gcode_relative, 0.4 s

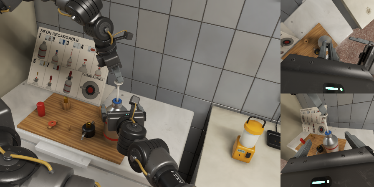R 504 -105 257, 56 78 -26, 81 -58 0, 110. L 565 -25 315, 33 -19 -93, -50 -87 0, 9. Base. Camera -7 -607 842, 62 52 -58, 69 -72 10

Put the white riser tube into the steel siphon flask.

T2 G91 G1 X-1.2 Y0.1 Z-59.4 A0.0 B0.0 C0.0 S7.0
